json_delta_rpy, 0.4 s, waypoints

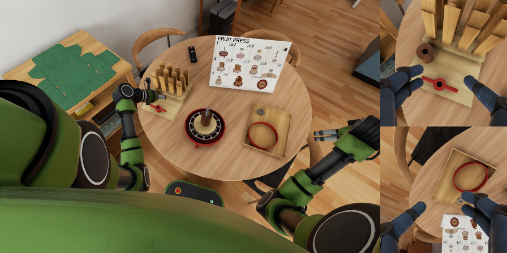R 491 -439 1000, 30 12 -95, -38 93 0, 55, tips 0 -36 145, 12 36 147, -12 35 147. L 544 351 878, 57 10 -82, 17 -99 0, 63, tips 0 40 145, 12 -39 146, -12 -39 146. Base. Camera 91 17 1619, 41 12 -90, 29 -96 0

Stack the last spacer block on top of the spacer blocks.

{"right": {"position": {"x": 0.0, "y": 0.2, "z": 0.0}, "grip": 0.44, "thumb": {"thumb_x": 0.0, "thumb_y": -0.7, "thumb_z": 0.0}, "index": {"index_x": 0.0, "index_y": -0.1, "index_z": 0.1}, "middle": {"middle_x": 0.0, "middle_y": -0.1, "middle_z": 0.1}}, "left": {"position": {"x": 72.4, "y": 68.4, "z": -51.9}, "rotation": {"roll": -0.1, "pitch": -0.7, "yaw": 10.2}, "thumb": {"thumb_x": 0.0, "thumb_y": 0.2, "thumb_z": 0.0}, "index": {"index_x": 0.0, "index_y": 0.1, "index_z": 0.0}, "middle": {"middle_x": 0.0, "middle_y": -0.2, "middle_z": 0.0}}, "base": {"forward": -0.2, "left": -0.1, "turn_left": 0.0}}
